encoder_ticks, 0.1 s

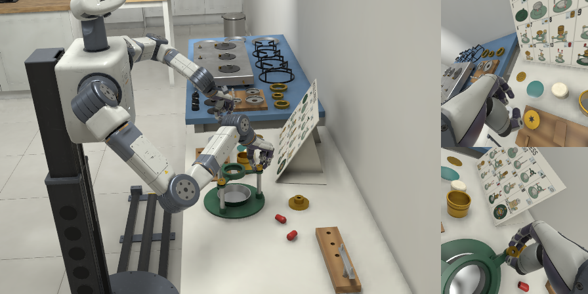R joints 38 18 -52 100 28 -74 23, 542 7 142, 0 0 -100, 84 55 0, 17, tips 16 30 124, 23 62 125, 4 63 124, -10 42 56, -22 42 51. L joints 49 72 -72 128 31 -90 105, 441 355 172, 0 0 -100, -70 -72 0, 12, tips 17 -28 107, 17 -66 108, 7 -44 74, -10 -40 66, -21 -39 59. Torso joints 740. Base. Camera 390 -1559 1047, 1 89 -47, 100 -4 -4
2486,2249,1453,3182,2366,1203,2312,17,16,30,124,23,62,125,4,63,124,-10,42,56,-22,42,51,2606,2866,1231,3508,2406,1023,3238,12,17,-28,107,17,-66,108,7,-44,74,-10,-40,66,-21,-39,59,740,0,0,2048

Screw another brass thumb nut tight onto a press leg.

2472,2221,1457,3188,2278,1153,2416,3,19,71,103,20,43,117,5,44,115,-11,44,55,-22,42,51,2606,2866,1231,3506,2406,1024,3237,12,17,-28,107,18,-66,108,7,-44,74,-10,-40,66,-21,-39,59,740,0,0,2048
